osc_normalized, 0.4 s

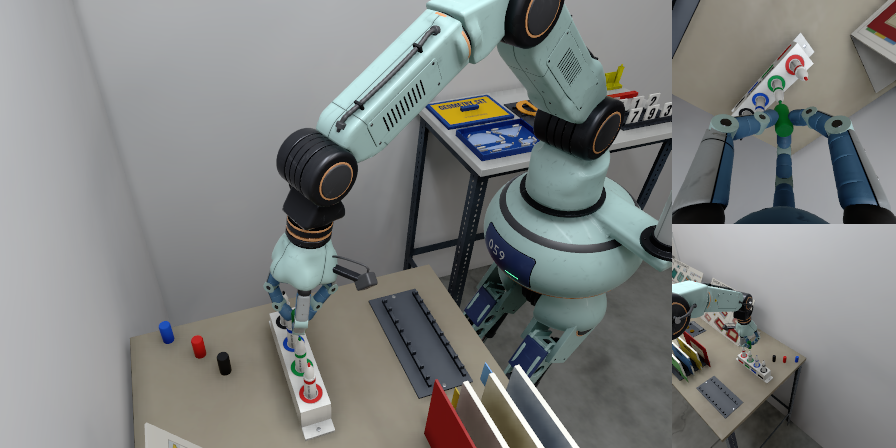R 599 113 170, 15 0 -99, 98 14 15, 13, tips 0 -16 144, 12 7 144, -12 7 144. Base. Camera 772 593 759, -34 -70 -63, -90 44 0

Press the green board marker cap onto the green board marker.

[0.009, 0.002, -0.168, 0.016, 0.034, 0.000, 0.83, 0.000, 0.000, 0.000, 0.000, 0.000, 0.000, 0.000, 0.000, 0.000, 0.000, 0.000, 0.000]
